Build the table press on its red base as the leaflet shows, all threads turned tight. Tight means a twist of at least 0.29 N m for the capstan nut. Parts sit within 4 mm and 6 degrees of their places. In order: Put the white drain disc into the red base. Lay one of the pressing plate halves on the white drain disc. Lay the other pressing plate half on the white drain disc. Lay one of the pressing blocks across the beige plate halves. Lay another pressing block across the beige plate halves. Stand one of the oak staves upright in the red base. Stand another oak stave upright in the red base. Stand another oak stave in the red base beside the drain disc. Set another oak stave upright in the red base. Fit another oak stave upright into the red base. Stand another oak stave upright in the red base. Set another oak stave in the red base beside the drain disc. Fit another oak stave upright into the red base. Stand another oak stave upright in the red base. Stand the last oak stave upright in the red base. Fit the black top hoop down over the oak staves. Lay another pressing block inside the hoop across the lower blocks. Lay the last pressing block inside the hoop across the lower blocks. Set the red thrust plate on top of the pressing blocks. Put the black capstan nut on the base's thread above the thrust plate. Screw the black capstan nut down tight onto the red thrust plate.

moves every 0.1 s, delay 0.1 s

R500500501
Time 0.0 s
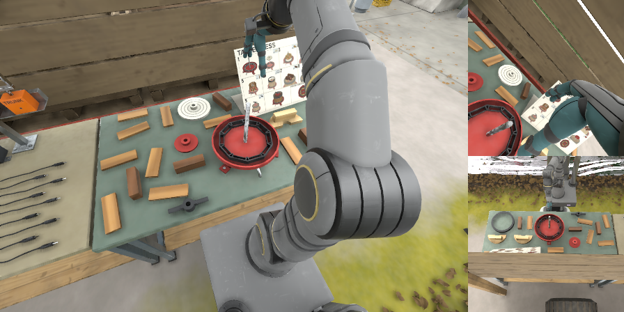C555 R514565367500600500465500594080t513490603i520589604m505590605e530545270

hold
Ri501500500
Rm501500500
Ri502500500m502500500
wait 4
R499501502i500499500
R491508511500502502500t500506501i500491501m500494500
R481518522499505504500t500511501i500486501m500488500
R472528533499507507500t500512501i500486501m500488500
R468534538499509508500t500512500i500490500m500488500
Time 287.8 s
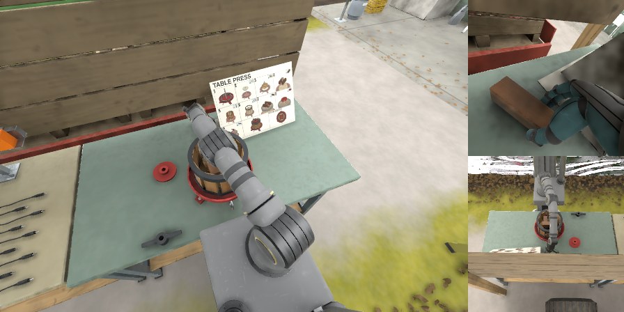C555 R463680417466594509570519569045t513510605i520568605m505568605e491601326

hold
Rt500503500i499497500m500497500
Rt500505500i499495500m500495500
Ri500495500m500495500
Rt500505500i500495500m500495500
Rt500505500i500495500m500495500
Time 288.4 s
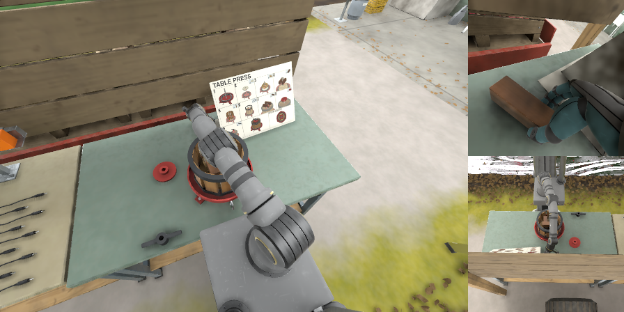C555 R463680417466594509570519569038t513514605i520564605m505564605e491602326

Ri500495500m500495500
Rt500499500i500498500m500499500
Rt501510498i500496499m500496498
Rt502521495i499492498m500491497
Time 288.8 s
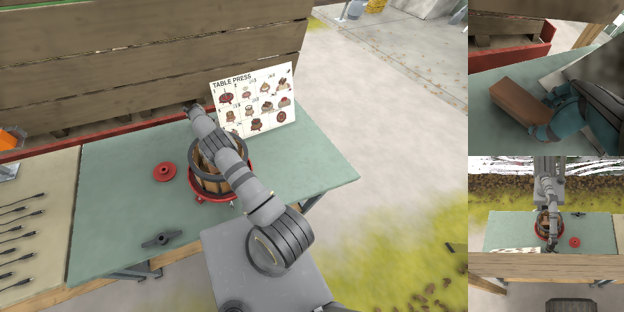C555 R463680417466594509570519569032t513515605i520561605m505561606e491602326

Rt503529491i499488497m499488496
R501498500t502527491m499488496
R501492500t502527491i498486496m499486495
R501484500
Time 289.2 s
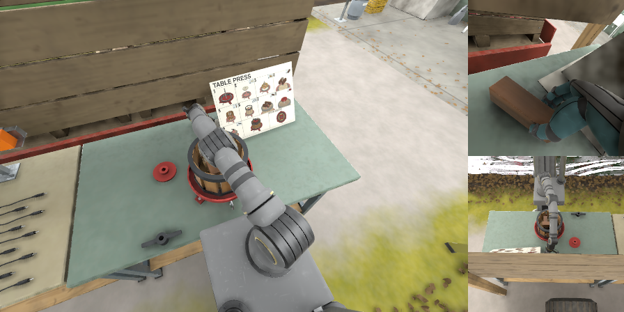C555 R463680417466594509570519569029t513519604i520560605m505560605e491601326

R500473500
R500465500
R501465500
R501471500
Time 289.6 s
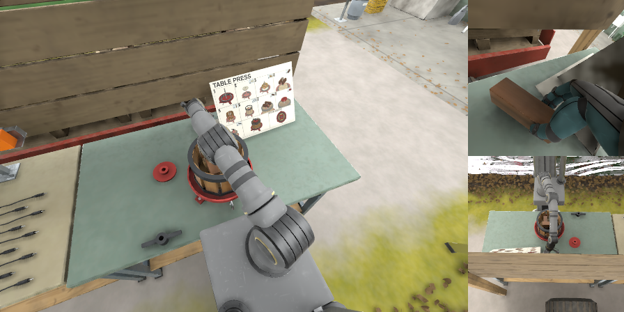C556 R463672417466594509570519569029t513519604i519560605m505560605e491596325

R501483500
hold
hold
R501499500
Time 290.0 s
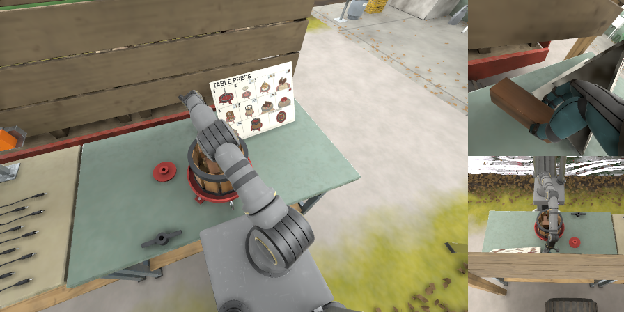C555 R463664417466594509570519569029t513519604i519560605m505560605e491592324

hold
R499498498500499501500
R491492489501495501500
R482483478501491500500
R479471467501487500500
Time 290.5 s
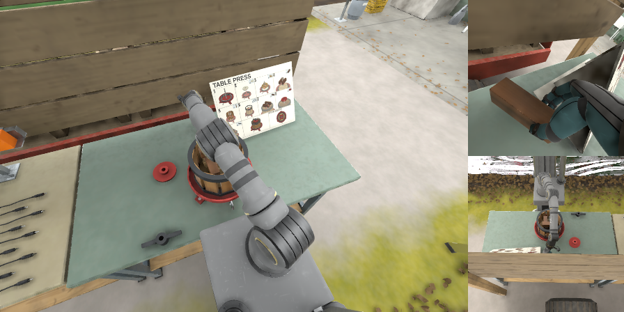C556 R461663415465594508568519571029t513519604i519560605m505560605e491590323

R482461461500485500500
R489454458500484501500
R495450458500484501500
R500449458500484500500
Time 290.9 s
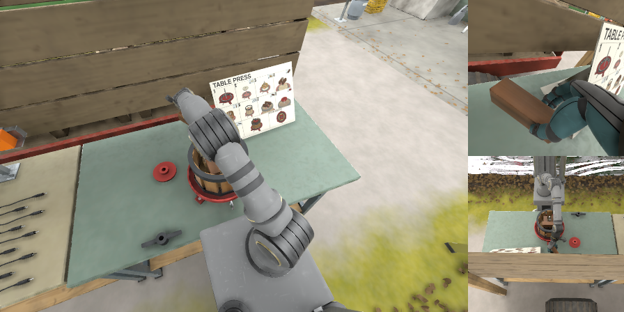C555 R455649401464593502553518583029t513519604i519560605m505560605e492574313

R504448459500484500500
R508448459500483500500
R510448459500483500500
R513449459500483500500
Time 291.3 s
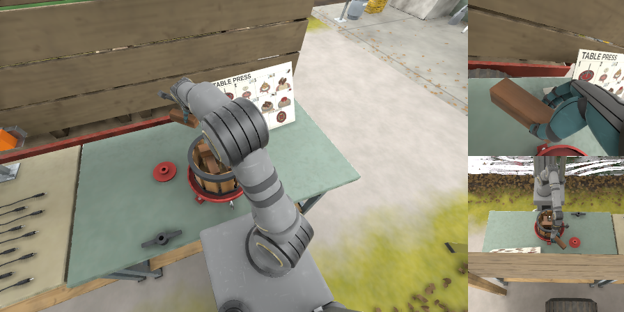C555 R456630385464593496535518592029t513519604i519560605m505560605e502557300

R515450459500484500500
R518451459500484501500
R520453458500484501500
R524456457500483501500
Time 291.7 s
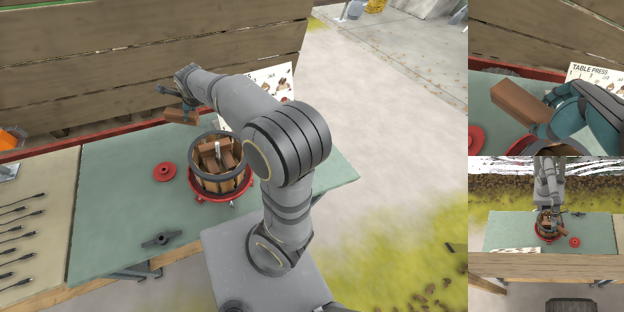C555 R462612370465593489515517597029t513519604i519560605m505560605e517548287

R528460457500483500500
R534468456500483500500
R538479457499484500500
R542497461499484500500t501526491
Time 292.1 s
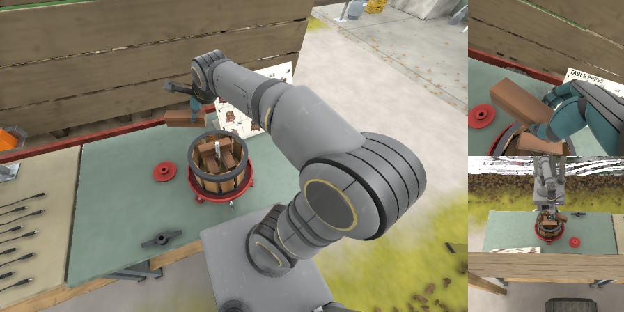C555 R472599353468593483494516599029t513519604i519560605m505560605e533545272

R544515469499484500500
R541533479499483501500
R537546488499483501500
R530554496500484500500
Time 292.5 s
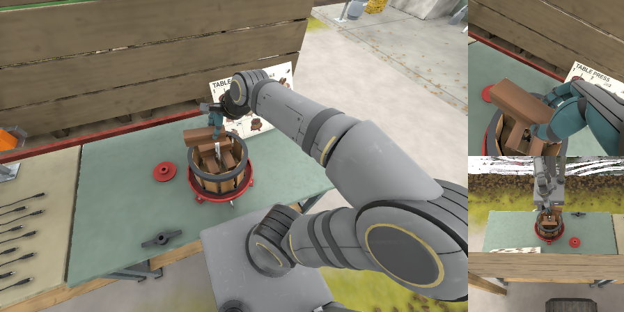C555 R488606342471593477474516595028t512519604i519560605m505560605e547549261

R524556501500486500500e511501517
R515551505500490500500
R508544506500493500500
R503533507
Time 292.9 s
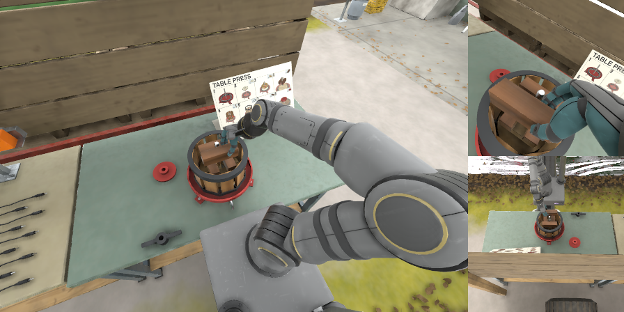C555 R495626342474593472459516590028t512519604i519560605m505560605e552550266

R500524505
R500513504
hold
hold
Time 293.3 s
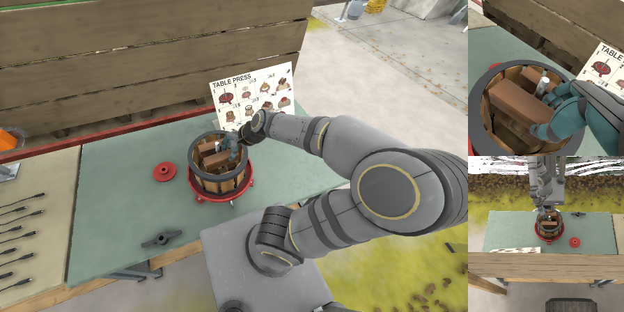C555 R496634344475593472457515589028t512519604i519560605m505560605e550549272

hold
hold
hold
R500500501
R499500501
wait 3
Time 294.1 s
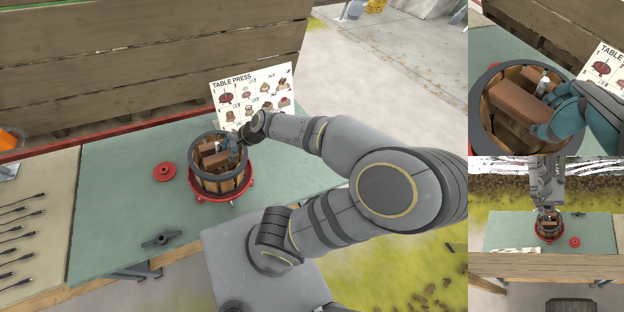C555 R496634344475593472457515589028t512519604i519560605m505560605e549549273

R500503502500501500500
R500506502500502500500
R499509502500502500500
R499509502500502500500
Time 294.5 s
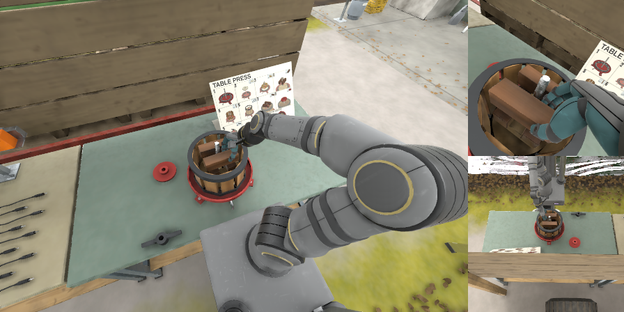C555 R495636344475593473458515590028t512519604i519560605m505560605e549549274

R500507502
R500505502t503526491
R500503501
hold
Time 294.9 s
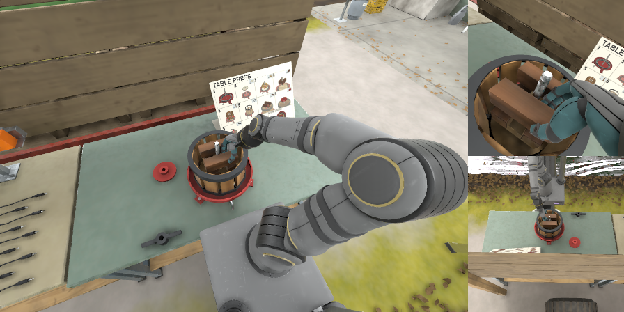C555 R495638344475593473460515590028t512519604i519560605m505560605e548548275

hold
Rt502520495i499489498m500489497
Rt501507499i500496499m500496499
Rt500499500i500501500m500501500
Rt500499500i500502500
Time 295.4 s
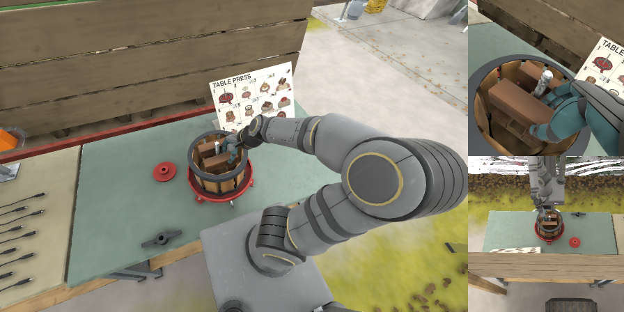C555 R495638344475593473460515590030t512517605i520560605m505560605e548548276

Rt500499500i500502500m500502500
Rt500499500i500502500m500502500
Rt500494500i500505500m500506500
Ri500504500
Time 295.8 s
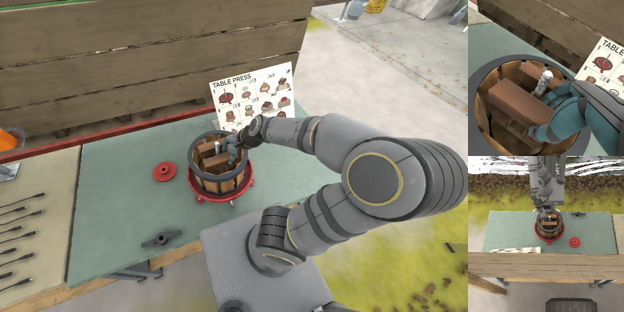C555 R495638344475593473460515590035t512516605i520563605m505563605e548548276

Rt501497500
hold
R501498501
R503491502m500499500
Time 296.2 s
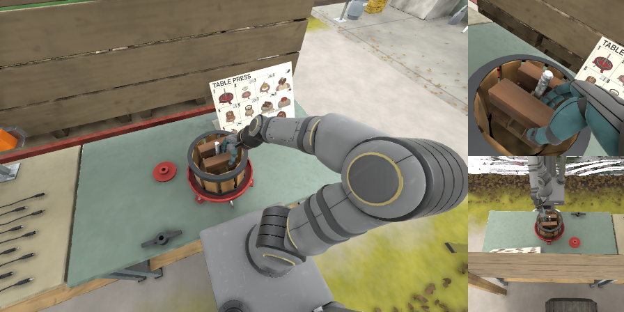C555 R495638344475593473460515590043t513511605i520566605m505568605e548548276

R506482503
R508477503
R509478503
R507485503
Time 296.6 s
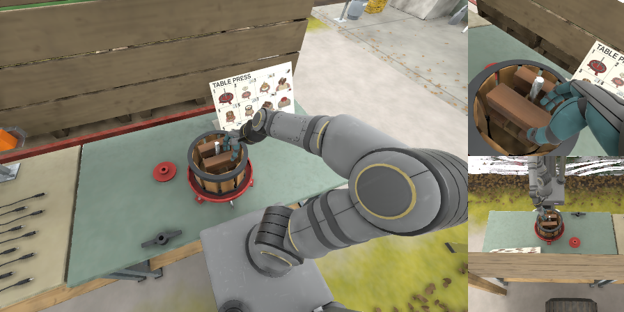C555 R497632345475593473460515590042t513512605i520566605m505567605e549549272

hold
hold
hold
R497488512502498496500t500497500i500503500m500503500
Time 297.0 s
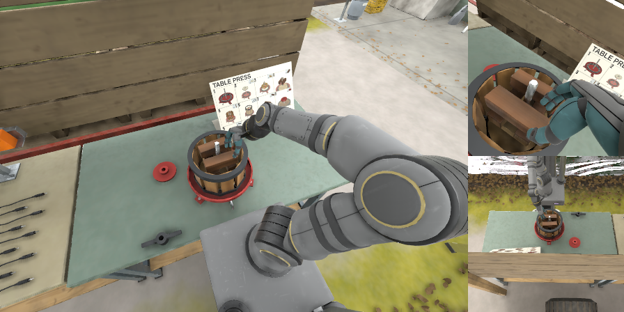C555 R499630346475593473460515590042t513512605i520566605m505567605e550549270

R493476523505496491500t500496500i500504500m500504500
R483468535507494487500
R474470539509493485500t500498500
R461478540510492485500
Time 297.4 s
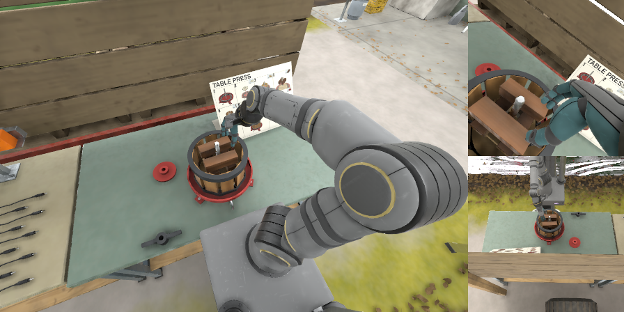C555 R495621355487597478457515589049t513508605i520570605m505570605e544547273

R453489536510492486500
R446502530509492488500
R443512525509492490500
R442520519509492492500
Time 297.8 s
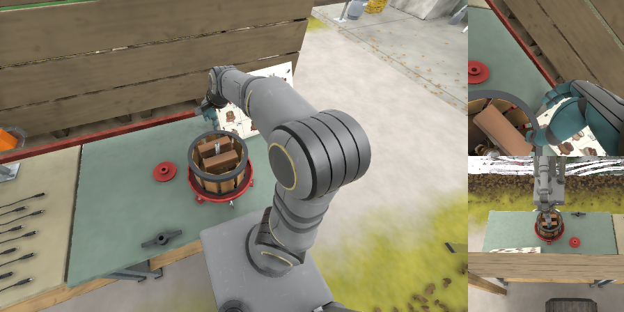C555 R479618367506599489450513586049t513508605i520570605m505571605e525546282

R443526514508492494500
R445531509507492496500
R447534505506491497500
R449537501505491499500
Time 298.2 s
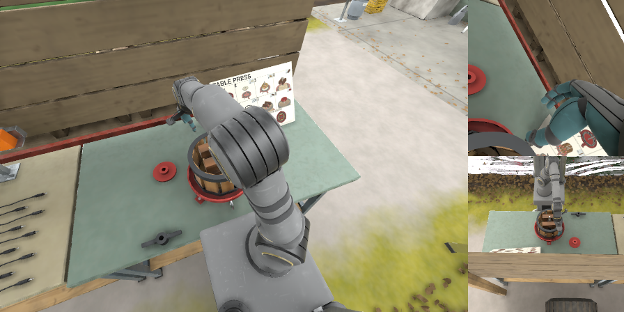C555 R458628372515599499442509581050t513508605i520570605m505571605e506551288

R451540498504491501500
R454542495502492503500
R457544491501492504500
R462546487499492506500
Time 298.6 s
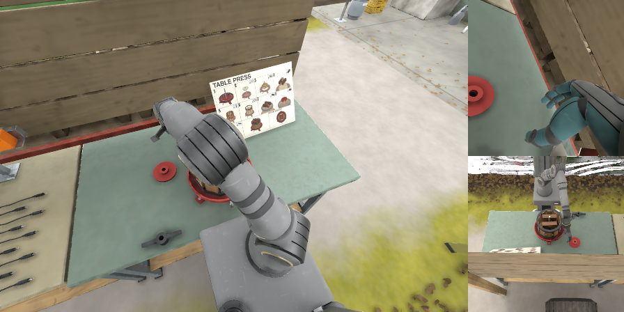C555 R439642371514599505433506574050t513508605i520570605m505571605e494559292

R465548483498492507500
R471549479497492508500
R475548476497492508500
R483541477497493507500
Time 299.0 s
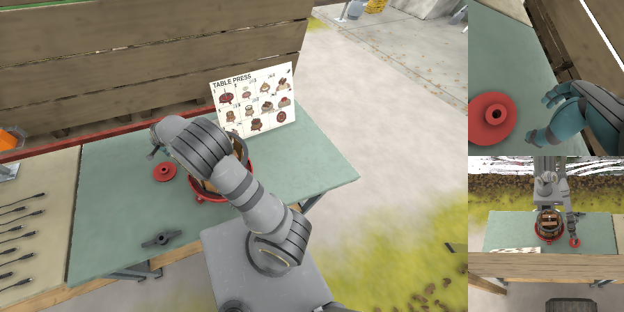C555 R426660364506600503426502567050t513508605i520570605m505571605e488566299

R488532480497494505500
R495519487
R498508494499499502500
hold
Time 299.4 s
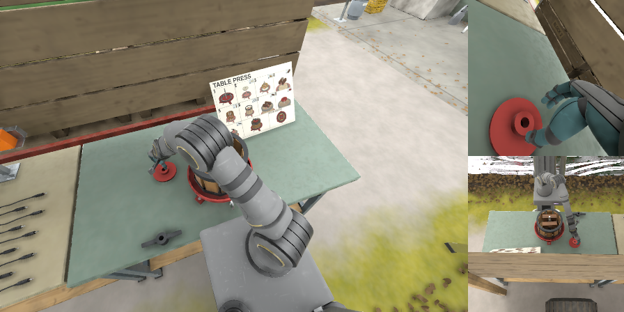C555 R422671357501600500421500562050t513508605i520570605m505571605e488571305

R501499501
hold
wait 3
R502499500
hold
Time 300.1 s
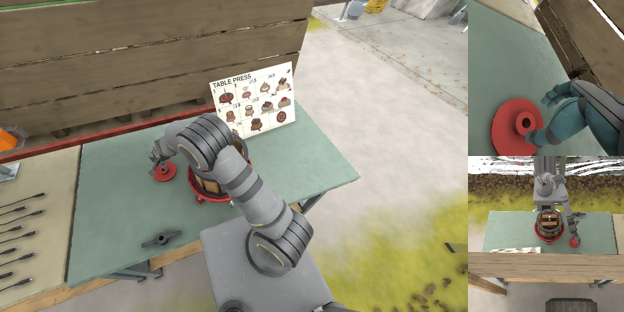C555 R422671357500600500422500562050t513508605i520570605m505571605e488571306

hold
hold
R500508501499499500500
R500517501
R500523501
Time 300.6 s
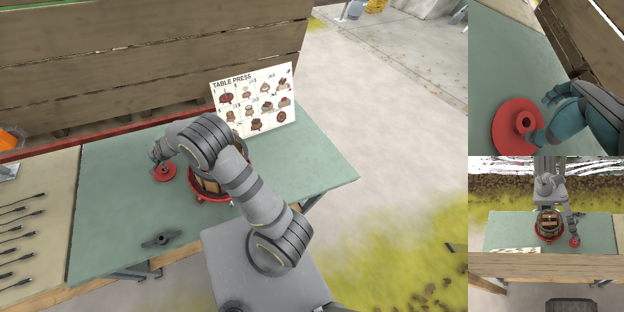C555 R422672357500600500421500562050t513508605i520570605m505571605e488571307

R501524500
R501519500
R501514500
R501507501
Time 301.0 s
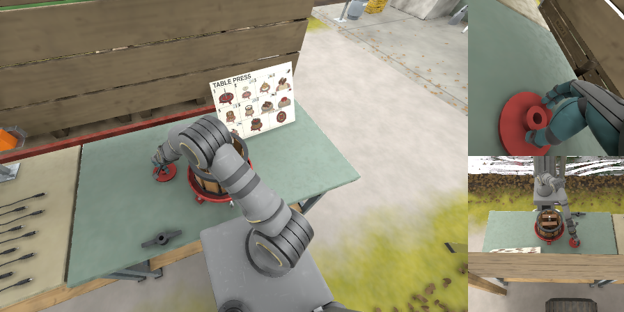C555 R422681357500600499421501561050t513508605i520570605m505571605e487576311

hold
hold
hold
Rt500505500i500495500m500495500
hold
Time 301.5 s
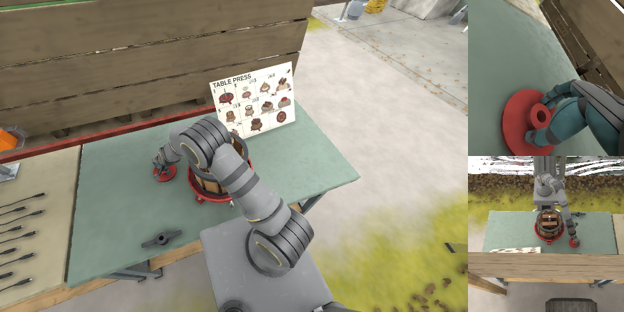C555 R422682357500600500421500561050t513508605i520570605m505571605e487578312

Rt500505500i500495500m500495500
Rt500504500i500495500m500495500
Rt500504500i500495500m500495500
R500500500t500504500i500495500m500495500
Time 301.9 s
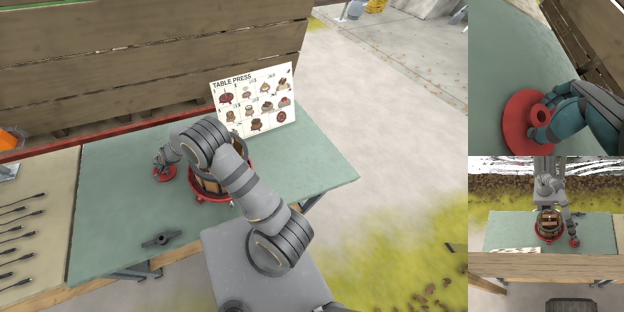C555 R422682357500600500421500561039t513513605i520564605m505565605e487578312

Rt500499500i500495500m500495500
Ri500501500m500495500
Ri500501500m500497500
Rt501510499i500496499m500498499
Rt501516497i500492498m500494497
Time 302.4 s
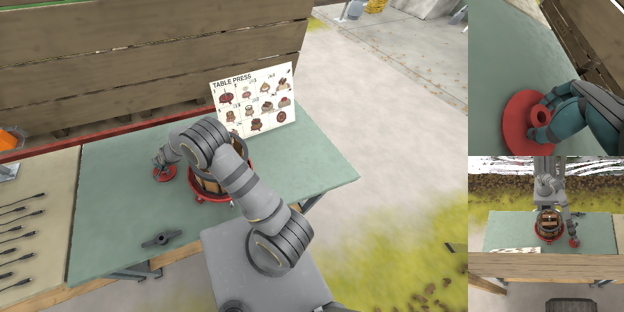C555 R422683357500600500421500561036t513512605i520562605m505559606e486578311

Rt501511498i500494499m500496498
R501495500t500511498m500494498
R501488501t500513498i499494499m500493498
R501477501t501515497i499493498
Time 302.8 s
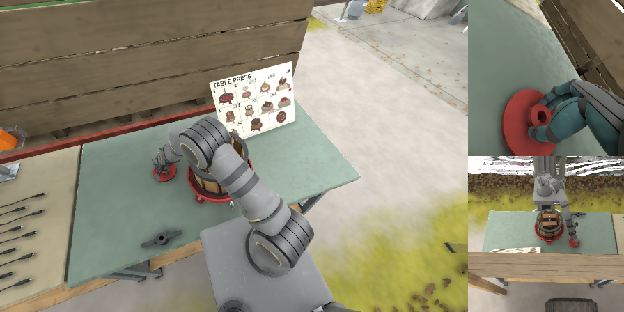C555 R422682357500600499421500561032t513515604i520560605m505559605e487578311

R501466501t501517496i499492498m500491497
R501461500t501519496i498491498m500490497
R501465500t501520495m500490496
R501474500
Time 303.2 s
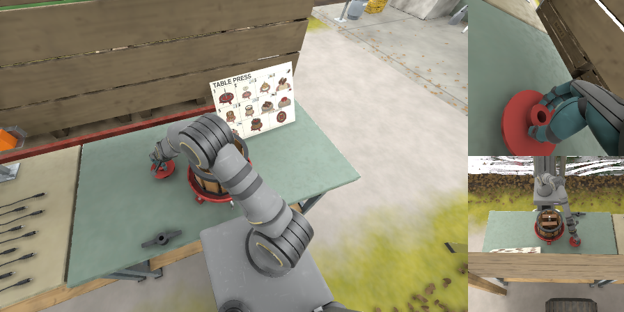C555 R422673357500600500421500561031t513515604i520559605m505559605e489572308

hold
hold
hold
R507482500500498500500
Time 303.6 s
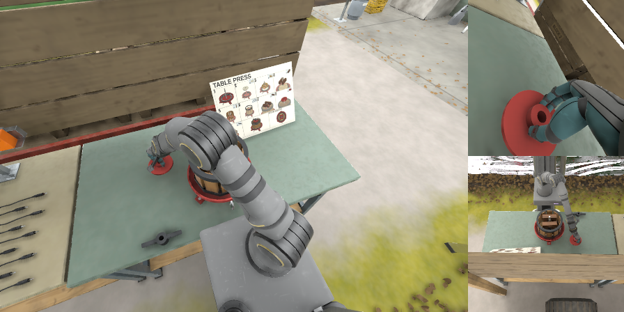C555 R422667357500600499421500561031t513516604i520560605m505559605e490569305

R514464499500497500500
R522447497500495501500e530470486
R527441496500494501500e534468482
R531439496500494501500
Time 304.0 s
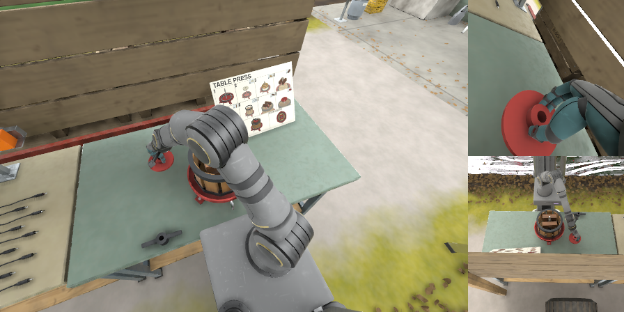C555 R426657357500600500419500559031t513516604i520560605m505559605e496562303

R534439496500494500500
R537442496499494500500
R541445495499494500500
R546449495499494501500
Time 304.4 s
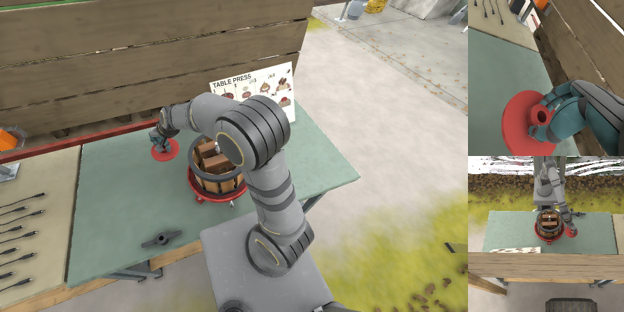C555 R437636355499600500415499552031t513516604i520560605m505559605e510552294

R550454494500494501500
R556462493500494500500
R560470492499493500500
R563480492499493500500
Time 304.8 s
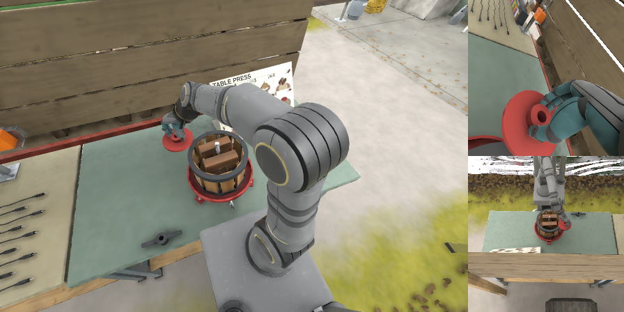C555 R455620353498600500411498546031t513516604i520560605m505559605e522546283

R564488492499494501500
R559496493499495500500
R551502494499495500500
R534508497
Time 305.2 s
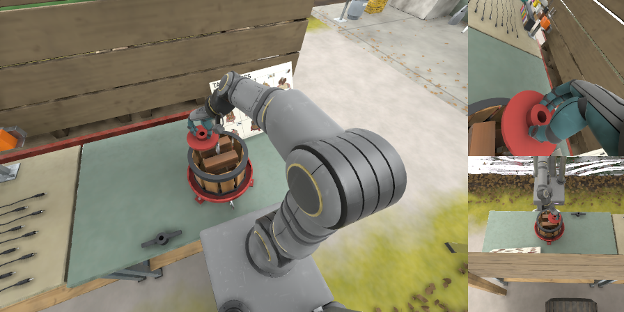C555 R477615350497600499408498539031t513516604i520560605m505559605e530545273

R518510499
R506507500
R502503500
hold
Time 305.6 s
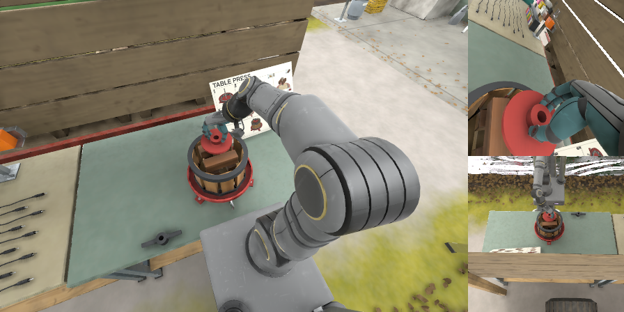C555 R486618349497600499407498536031t513516604i520560605m505559605e531545272

hold
hold
R500500501
R500502501499500501500
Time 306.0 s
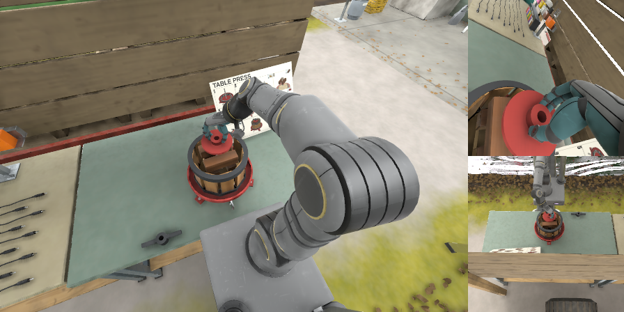C555 R486619349498600498407498536031t513516604i520560605m505559605e531545272

R500504501
R500506501
R501512501
R501517500
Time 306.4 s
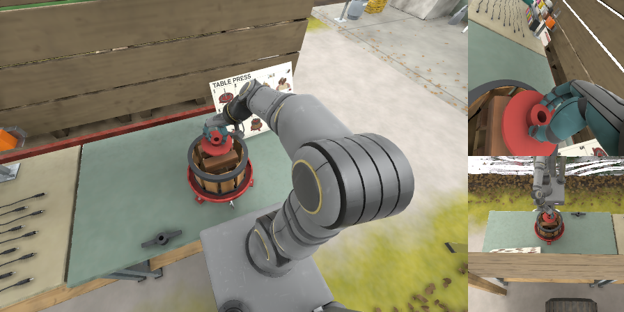C555 R486621349497600498407498536031t513516604i520560605m505559605e530545273

R501520500
R500519501
R500515500
R500510501
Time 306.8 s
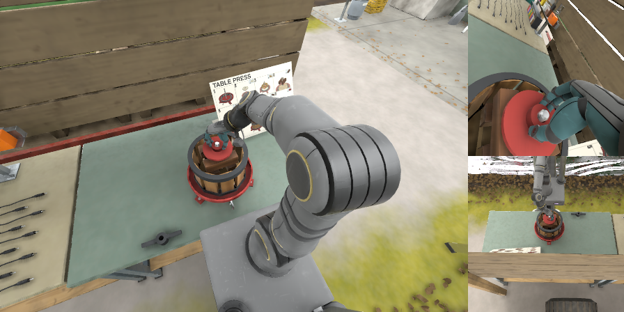C555 R486629349497600498407498536031t513516604i520560605m505559605e529545276

hold
hold
R501498500
hold
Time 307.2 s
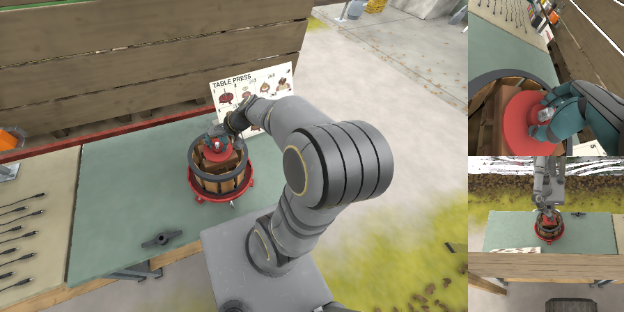C555 R486631349497600498407498536031t513516604i520560605m505559605e528545278

hold
R500500500t500515497i499492498m500493498
Rt500505499i500497499m500497499
Rt500499500i500501500m500501500
Rt500499500i500502500m500501500
R501499501t500499500i500502500m500502500
